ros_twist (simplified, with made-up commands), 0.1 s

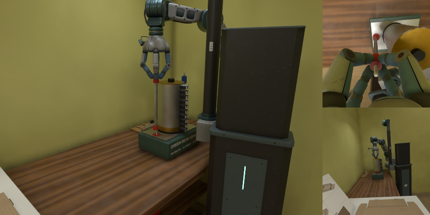R -66 395 360, 0 0 -100, 42 -91 0, 18, tips 0 -20 156, 19 0 157, 0 17 158, -18 0 157. Base. Camera -922 -41 478, 87 42 -26, 43 -90 0

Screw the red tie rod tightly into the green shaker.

twist: {linear: {x: 0.005, y: -0.003, z: -0.011}, angular: {x: 0.00, y: 0.00, z: 0.00}}
gripper: {position: 0.003}
thumb: {thumb_x: 0.000, thumb_y: 0.000, thumb_z: 0.000}
index: {index_x: 0.000, index_y: 0.000, index_z: 0.000}
middle: {middle_x: 0.000, middle_y: 0.000, middle_z: 0.000}
ring: {ring_x: 0.000, ring_y: 0.000, ring_z: 0.000}
cmd_vel: {linear: {x: 0.000, y: 0.000}, angular: {z: 0.00}}
